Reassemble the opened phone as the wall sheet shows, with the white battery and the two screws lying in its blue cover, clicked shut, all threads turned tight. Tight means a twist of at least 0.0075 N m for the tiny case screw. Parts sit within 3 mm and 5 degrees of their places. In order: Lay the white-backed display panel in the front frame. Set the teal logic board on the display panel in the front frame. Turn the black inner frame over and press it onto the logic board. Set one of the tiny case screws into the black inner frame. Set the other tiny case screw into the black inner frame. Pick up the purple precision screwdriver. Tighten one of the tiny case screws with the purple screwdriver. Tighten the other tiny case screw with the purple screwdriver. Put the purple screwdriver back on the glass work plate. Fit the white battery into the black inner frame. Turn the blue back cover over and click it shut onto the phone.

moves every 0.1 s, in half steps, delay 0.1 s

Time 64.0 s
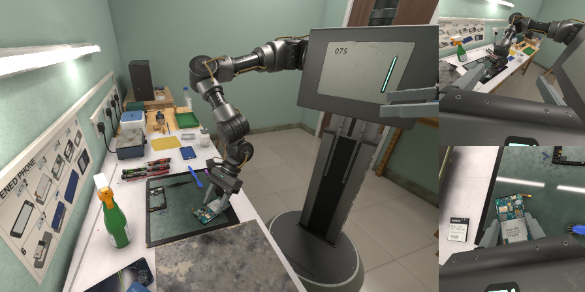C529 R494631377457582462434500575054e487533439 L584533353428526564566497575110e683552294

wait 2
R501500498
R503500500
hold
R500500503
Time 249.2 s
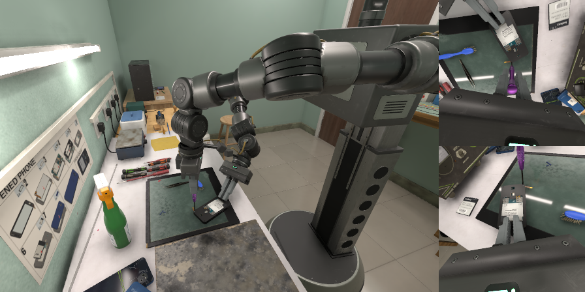C529 R503629386452562438421500562008e522564491 L481608374500600500486500401015e532517349

L497502495498624499500
L495502496498626499500
L495502496500624500500
L495502496500622500500e498496499
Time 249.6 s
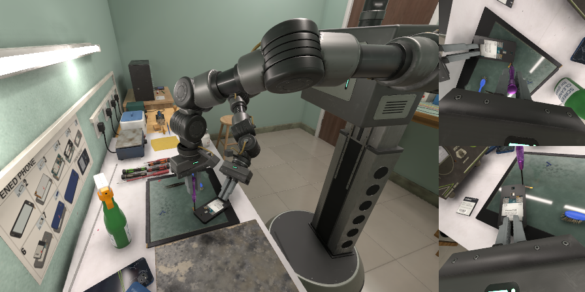C529 R503629386452562438421500562008e522565491 L480608373501600500414501449015e532513351

L494502498499622502500e498504499
L493502499500624500500e497506503
L493502499500624500500e497502503
L493502502500624500500e497502503
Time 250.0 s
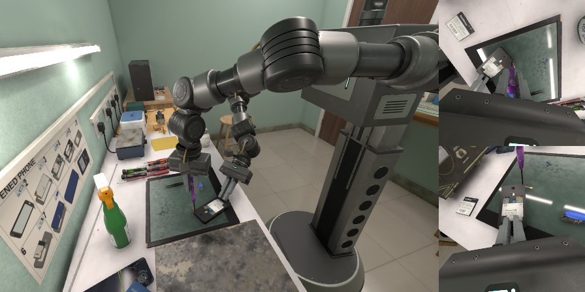C529 R503629386452562438421500562008e522564491 L479608373500600500406500534015e532512352

L495502503500626500500e497502503
L496502505500626500500e499502507
L496502505502622501500e500500500
L496502505502622501500e500500500
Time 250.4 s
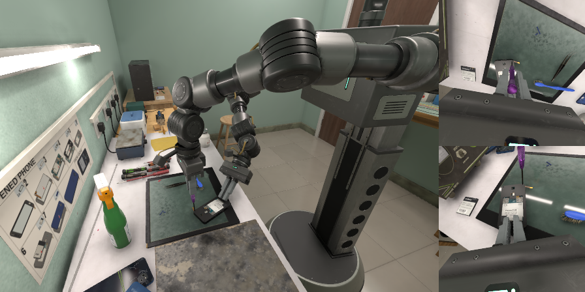C529 R503629386452562438421500562008e522565491 L479608373500600499468501595015e532513354

L498502506501624498500e497502503
L500502506500624500500e500502503
L500502506500624500500e500502500
L502502504501622498500e500500500
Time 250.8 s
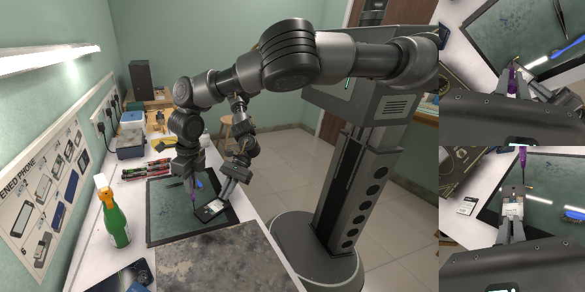C529 R503629386452562438421500562008e522565491 L479608375499600499553501585015e532513354

L503502503501624498500e500498497
L505502504500624500500e501498496
L506502502500624500500e501496496
L504502501501616498500
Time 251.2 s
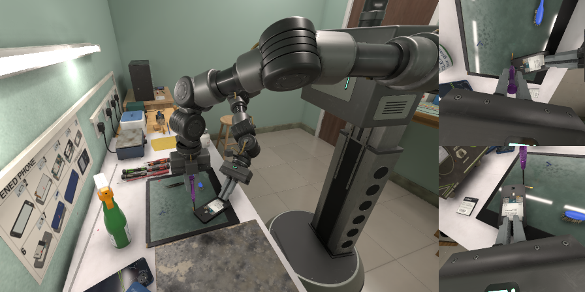C529 R503629386452562438421500562008e522565491 L479608375499600500599501512015e532512354

L501502498501576498500
hold
hold
hold
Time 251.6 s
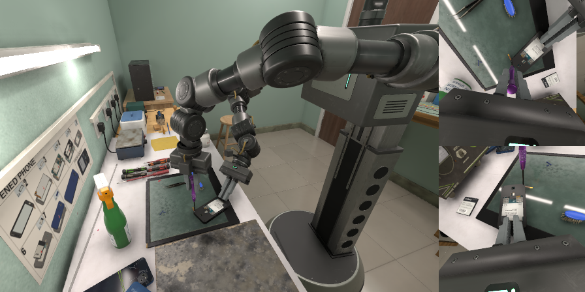C529 R503629386452562438421500562008e522564491 L480608375500600500595500469015e532510354

L498498499500500500500
L498494499500492500500
L496492499500450500500
L496496499500406500500
L497498497500382500500
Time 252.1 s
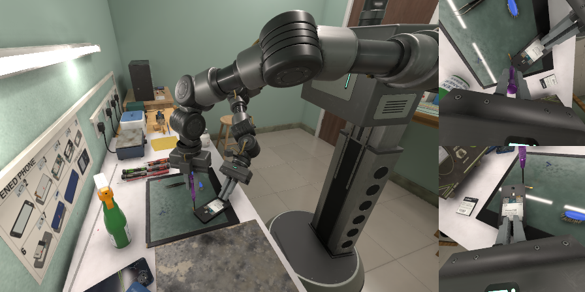C529 R503629386452562438421500562008e522564491 L479607375500600500598500482015e532510354

L495496496500378500500
L495498496500376500500
L497500497500376500500
L498500496500376500500e501516496
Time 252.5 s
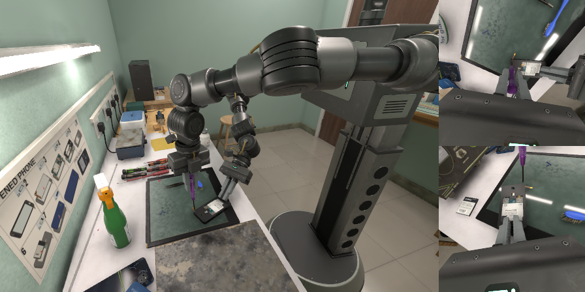C529 R503629386452562438421500562008e522564491 L479607375500600500577500563015e532516352

L500500494500376500500e500504497
Re500502500 L500500494500376500500e500500500
L501500496500378500500e503496497
L503502497500378500500
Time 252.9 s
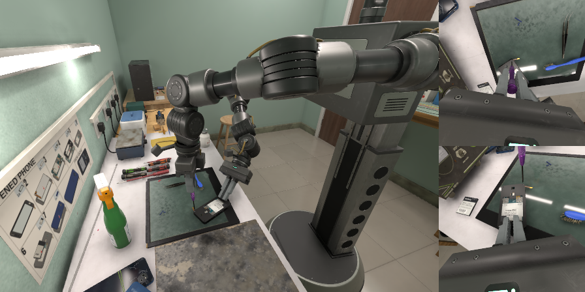C529 R503629386452563438421500561008e523564491 L478607374500600500510500599015e532518351

L503498497500378500500e501498493
L505502497501376498500e501496496
Re501502498 L504498498500376500500e501494498
L504500501500374500500e498496496
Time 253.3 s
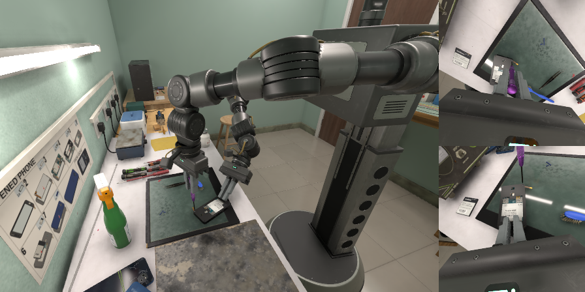C529 R502629386452563438421500562008e522564491 L479607373500600500423500563015e532518350

L504502501500376500500e504500495
L502498501500378500500e500498497
L504502501501376498500e500500497
L503500503500378500500e497496500
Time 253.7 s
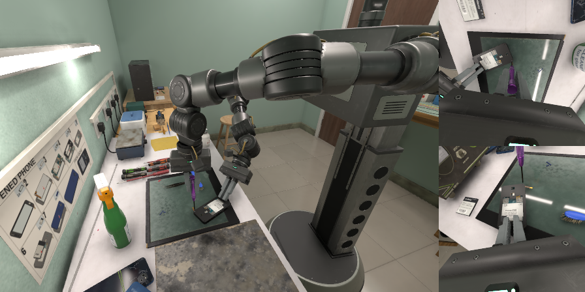C529 R503629386452562438421500562008e522565491 L480607373500600500401500490015e532517349

L503500503500374500500e498498499
L500500506500376500500e499504502
L500502506500376500500e496502502
L497500503500376500500e499500504
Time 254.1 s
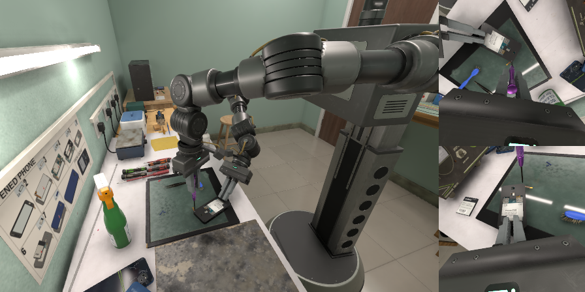C529 R503629386452562438421500562008e522565491 L481607374500600500454500411015e532517349

L495498503500382500500e498504506
Re500500500 L497502503500424500500
L499500502500470500500
hold
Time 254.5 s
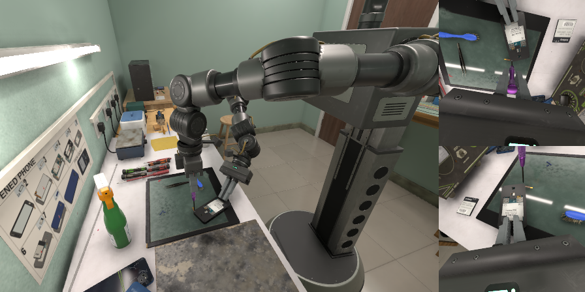C529 R503629386452562438421500561008e522565491 L480607375500600500528500404015e532518350

hold
hold
hold
hold
L502502501
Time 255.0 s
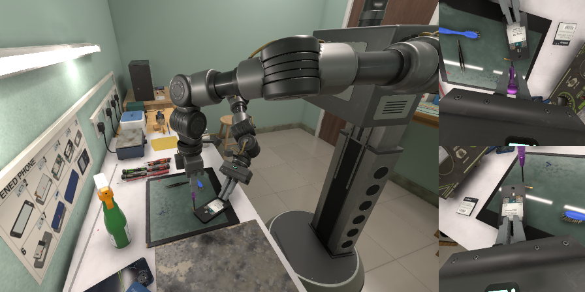C529 R503629386452562438421500562008e522564491 L480607375500600500530500405015e532518350

L502504501
L502506501
hold
L500506500
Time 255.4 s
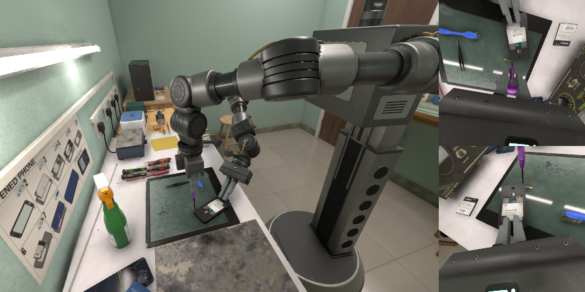C529 R503629386452562438421500562008e522564491 L481608375500600500530500405015e532518350

L500508500500508500500
L501506498500548500500
L501504496500592500500
L500504494501616498500
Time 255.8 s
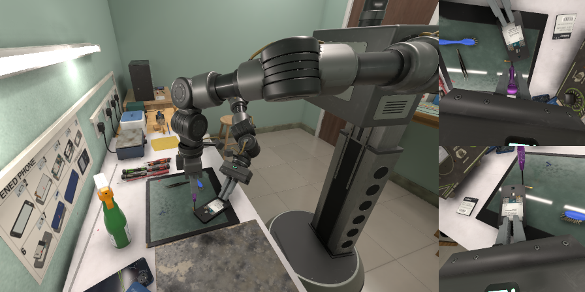C529 R503629386452562438421500562008e522564491 L481608375500600500508500400015e532518350

L500504494501620498500e499472504
L500504494500620500500
L500504494499622502500
L497504495500622500500e499494504
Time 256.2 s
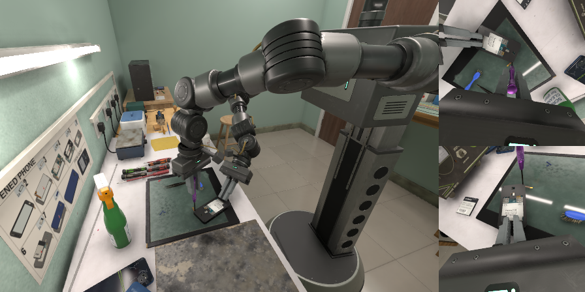C529 R503629386452562438421500562008e522565491 L481608374500600500430500429015e532513351

L495504496498622499500e497506503
L494504498500620500500e499506504
L494504498500622500500e499504504
L493502499500622500500e497502503
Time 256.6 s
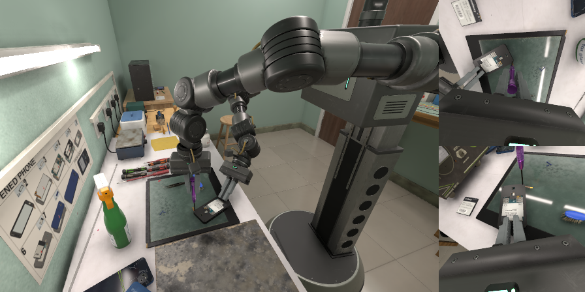C529 R503629386452562438421500562008e522565491 L480608373500600500400500508015e532512351

L494504500500620500500e497504503
L494504500500620500500e497504503
L495502503500622500500e498504506
L495502503500622500500e497504503
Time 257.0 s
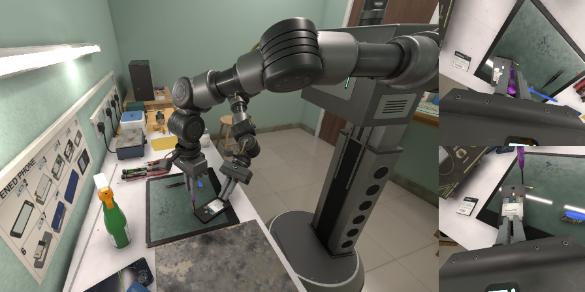C529 R503629386452562438421500562008e522564491 L479608373500600500442500582015e532513353

L496504505500622500500e499504504
L496504505500622500500e499504504
L499502504500612500500
L500502503501572498500
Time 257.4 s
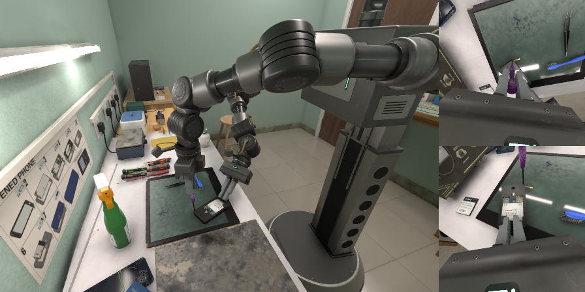C529 R503629386452562438421500562008e522565491 L478608374500600499525501597015e532513354

L499502502501530498500
hold
hold
L500498500
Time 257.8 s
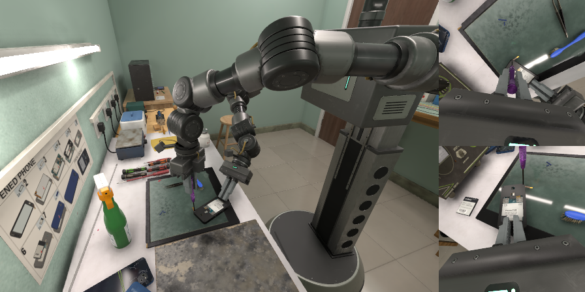C529 R503629386452562438421500562008e522565491 L478608374500600500546500589015e531512355

L501492498502492501500
L501492496502450501500
L501496496500406500500
L502500494498382499500
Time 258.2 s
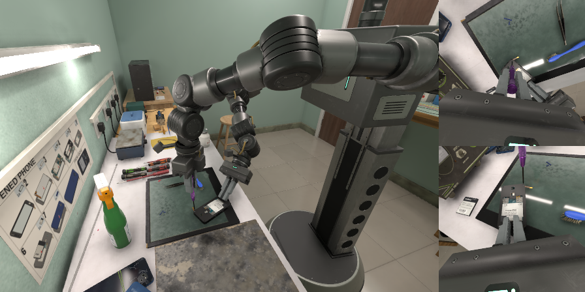C529 R503629386452562438421500562008e522565491 L479607374500600500524500597015e532512353

L501498496500380500500
L503498497500378500500
L503498497500378500500e502516491
L504500498500380500500e501504496
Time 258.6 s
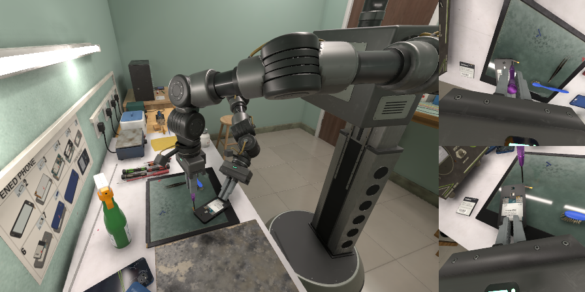C529 R503629386452562438421500562008e522565491 L479607373500600500442500581015e532517350

Re501500498 L503500500500380500500e501496498
L504502501500380500500e501500496
L506502502500378500500e501502496
Re500504500 L502498501500378500500e500494500
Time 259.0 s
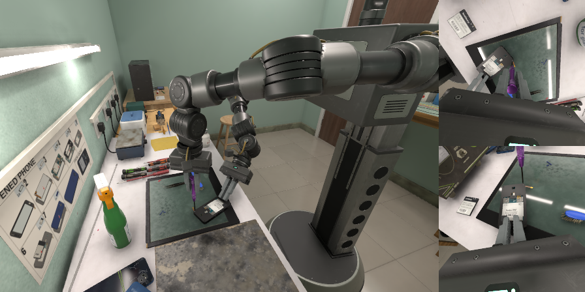C529 R503629386452563438421500561008e522564491 L480607373499600500400499508015e532518349

L502502501501378498500e503498503
L502500504501380498500e500504500
L499496504500380500500e500500500
L502502504500380500500e502496501
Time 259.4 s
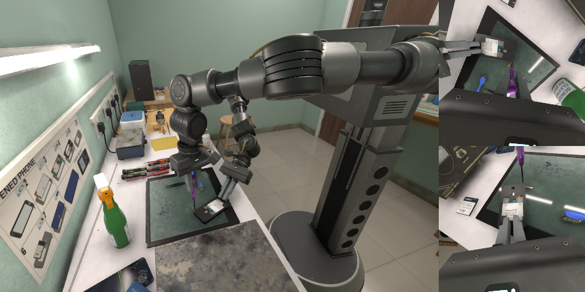C529 R503629386452562438421500562008e522565491 L480607374500600500429500429015e533517349

L500502503500378500500e497494503
L497500503500378500500
L495500503500388500500
L495500503500426500500
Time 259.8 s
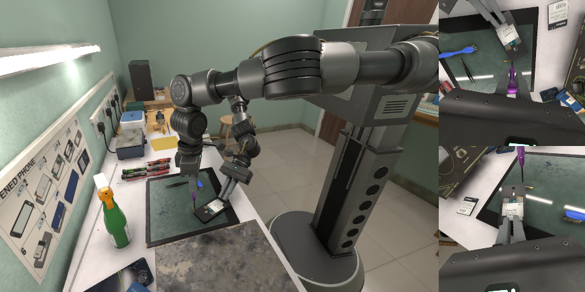C529 R503629386452562438421500562008e522565491 L480607375500600500509500400015e532518350

L497500500500472500500
hold
hold
L500502500500500500500
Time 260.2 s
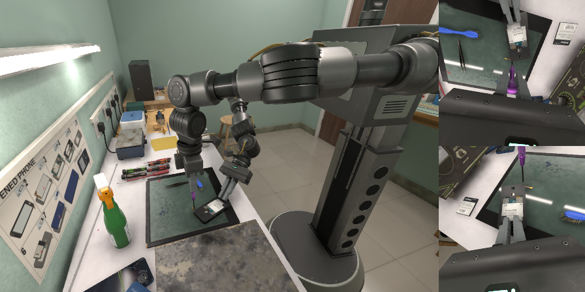C529 R503629386452562438421500562008e522565491 L480607375500600500530500405015e532520350

hold
hold
hold
L502502501
L502504501
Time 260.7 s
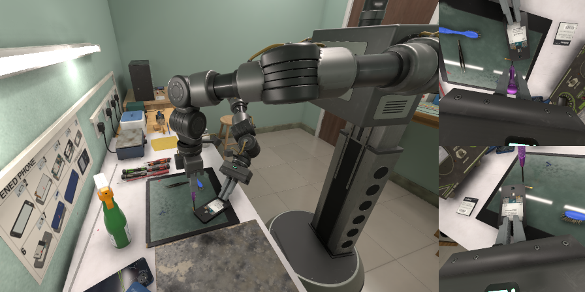C529 R503629386452562438421500562008e522565491 L480607375500600500530500405015e532520350

L502504501
L500504500
L500506500
L500508500500508500500e502496501
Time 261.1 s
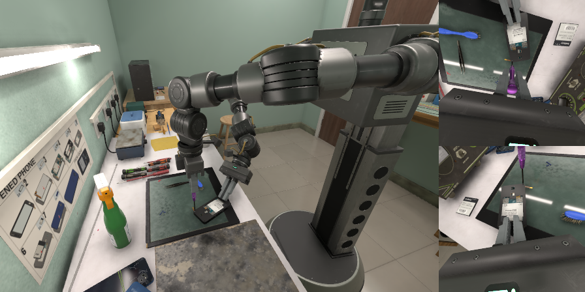C529 R503629386452562438421500562008e522565491 L480608375500600500530500405015e532520350

L501508498500544500500e500488500
L503504497500582500500e500482497
L502504494501604498500
L501504493501610498500
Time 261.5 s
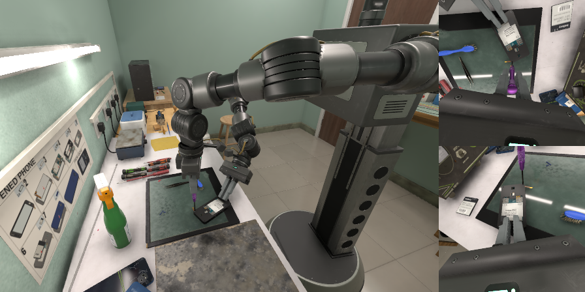C529 R503629386452562438421500562008e522565491 L481608375499600500492500400015e532518350

L500504494498610499500
L498504496497610500500e498474511
L498504496500610500500
L497504495500610500500
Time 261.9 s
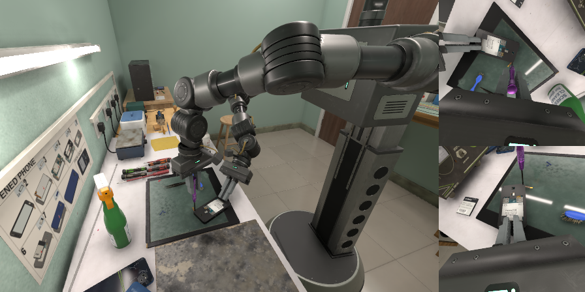C529 R503629386452562438421500562008e522565491 L481608374500600500430500428015e532514351

L497504495500610500500e500500503
L495504496500610500500
L495504496500610500500e500512500
L494504498500602500500
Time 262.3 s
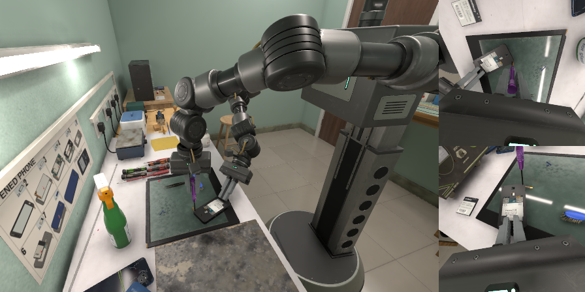C529 R503629386452562438421500562008e522565491 L480608373500600500400500508015e532512352

L496504499500566500500
hold
hold
L500504500500500500500
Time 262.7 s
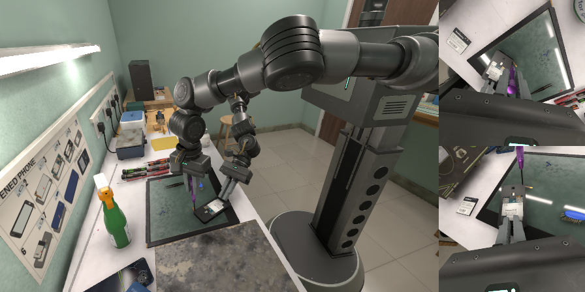C529 R503629386452562438421500562008e522565491 L480608373500600500411500546015e532512352

hold
hold
L498498499
L500492500500492500500
L500492500500456500500
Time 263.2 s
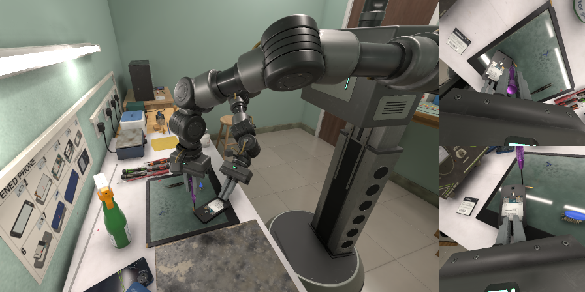C529 R503629386452562438421500562008e522565491 L480608373500600500411500546015e532512352

L502496501500416500500
L503498503500394500500
L503496503500390500500
L503498503498390499500
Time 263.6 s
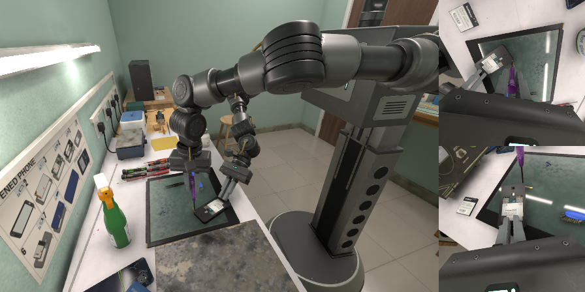C529 R503629386452562438421500562008e522565491 L480607373500600500400500499015e532514350

L502500501500392500500e500512497
Re500496497 L502502504500392500500
L499500504500392500500e497500503
L502504504501392498500e500498503
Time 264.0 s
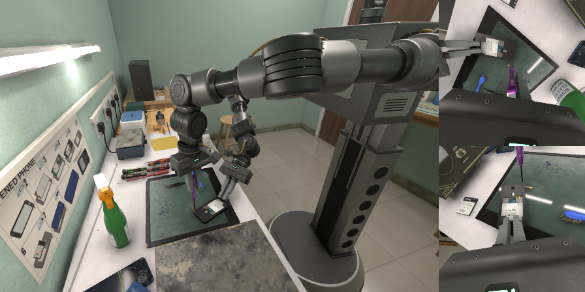C529 R502629386452563438421500562008e523564491 L480606374500600500431500428015e533518349

L496496505500392500500e499494504
L497502503500390500500e497502503
L493498502500398500500
L496500502500434500500
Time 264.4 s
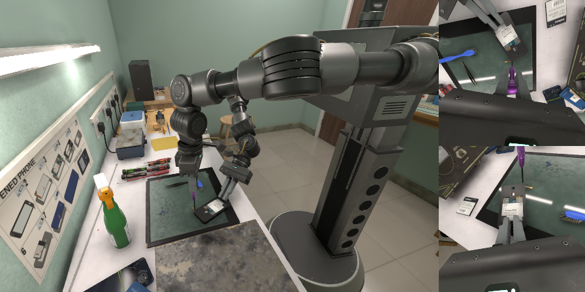C529 R503629386452562438421500562008e522565491 L481607375500600500492500400015e532518350

L499502502500474500500
hold
hold
hold
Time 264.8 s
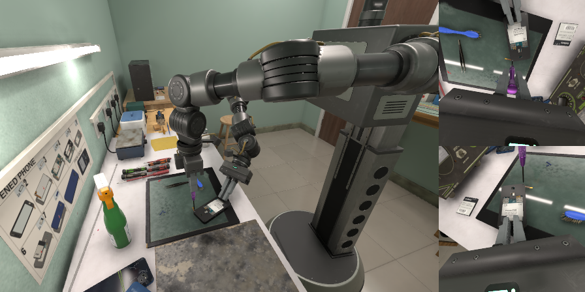C529 R503629386452562438421500562008e522564491 L480607375500600500531500405015e532519350

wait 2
L501502498
L503504500
L503506500
L502506501
L500508500
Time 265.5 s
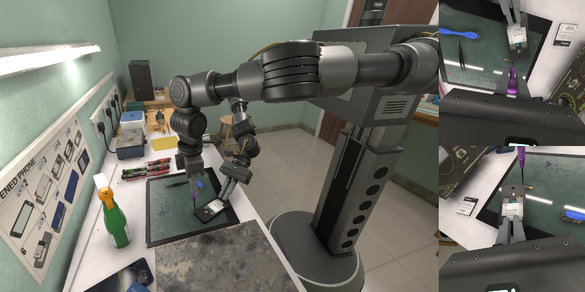C529 R503629386452562438421500562008e522564491 L480607375500600500530500405015e532519350

L500510500500508500500
L500508497500544500500e499488502
L500506497500584500500
L501506496500604500500
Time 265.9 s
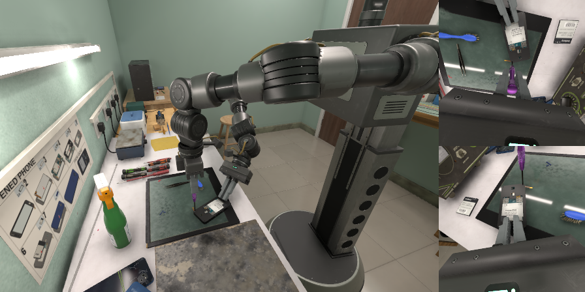C529 R503629386452562438421500562008e522564491 L481608375500600500525500403015e532519350

L501506496500610500500
L500506494498612499500
L500506494498610499500e498474511
L500506494498610499500e498482506
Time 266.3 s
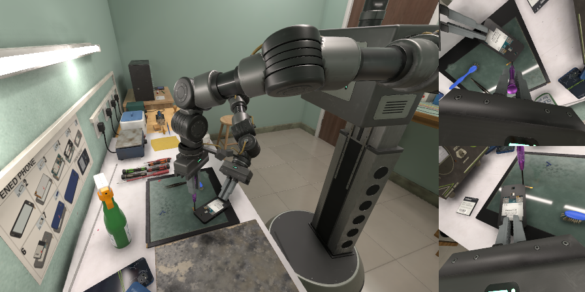C529 R503629386452562438421500562008e522564491 L481608374500600500446500416015e532514350

L498506493500610500500e500498497
L497506495500610500500e500506497
L497506495500608500500
L495506496498610499500e498500506
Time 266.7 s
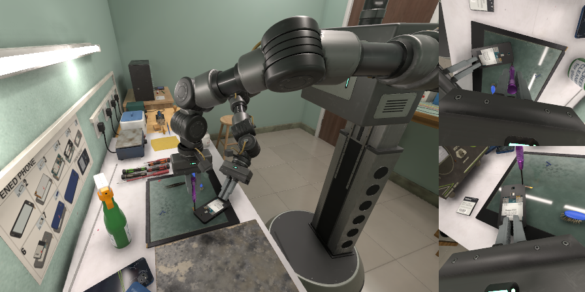C529 R503629386452562438421500561008e522564491 L480608373500600500402500479015e532512351

L494506498498604499500e498508506
L496506499500566500500
L498506499500528500500
hold
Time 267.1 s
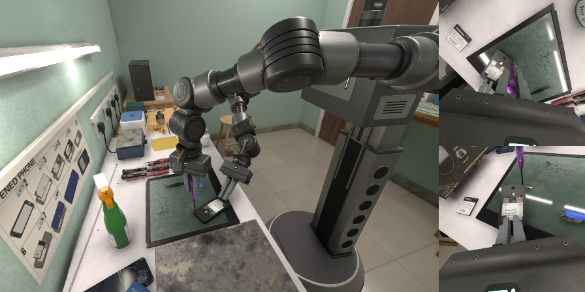C529 R503629386452562438421500562008e522565491 L480608373500600500410500544015e532512352

hold
L498500499
L498494499500492500500
L500492500500456500500
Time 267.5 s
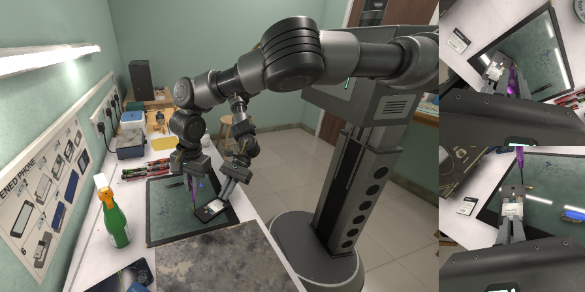C529 R503629386452562438421500562008e522565491 L480608373500600500411500546015e532512352

L503494500500418500500
L504498501500396500500
L504498501500390500500
L503498505501390498500
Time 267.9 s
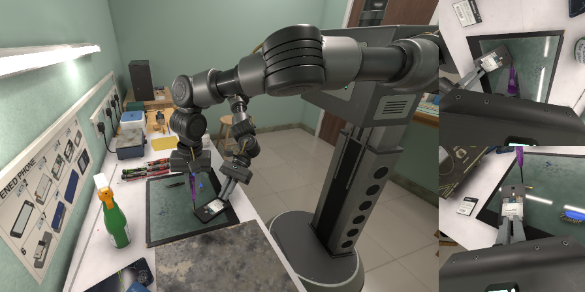C529 R503629386452562438421500562008e522564491 L480607373500600500401500489015e532515350

L503500505501390498500e503510500
L502500504500392500500e502496501
L500500503500392500500
L499500504500390500500e502502504
